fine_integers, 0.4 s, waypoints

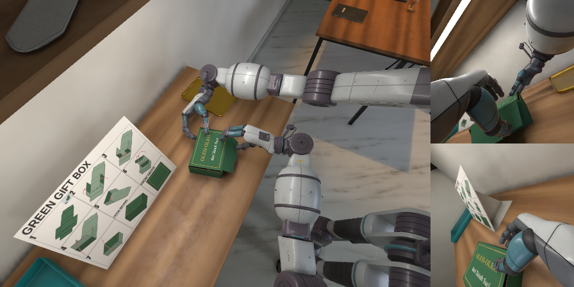R 725 -106 68, -66 68 -31, 75 56 -37, 40, tips 22 28 154, 30 88 154, 5 88 154. L 578 -123 79, 69 19 -70, -67 -19 -71, 67, tips 21 -14 154, 30 -101 154, 5 -102 155. Base. Camera 415 285 830, 26 -43 -87, -89 -46 -3
72451,-10561,6829,-10684,-15635,-2792,4015,2155,2776,15385,3008,8844,15418,544,8819,15416,57841,-12329,7942,-19465,14686,-6235,6742,2096,-1362,15353,2984,-10126,15445,537,-10161,15452,0,0,0

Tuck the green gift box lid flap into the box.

72474,-10541,6791,-10676,-15633,-2890,3960,2053,2778,15285,3005,8852,15415,546,8779,15433,58169,-12203,7012,-19393,14642,-6279,6798,2123,-1266,15340,2981,-10141,15446,537,-10167,15450,-2,13,10
